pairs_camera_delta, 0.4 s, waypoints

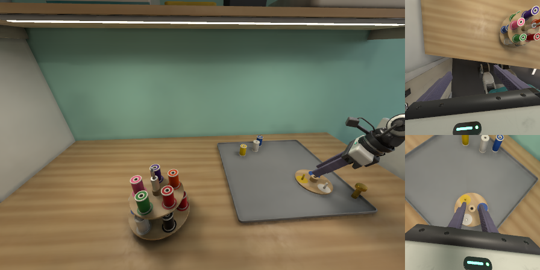R 442 132 577, -31 59 75, 76 -32 57, 39. L -355 100 174, 0 87 50, 94 -17 29, 128. Base. Head -20 30. Camera 470, 0 -87 -50

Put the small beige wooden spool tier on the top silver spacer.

R: position x=+0 y=+32 z=+19 rotation rx=+0.1 ry=+0.3 rz=-0.1 | L: position x=+0 y=+0 z=+0 | base forward=+0 left=+0 turn_left=+0.0 | head pan=+0.1 tilt=+0.1
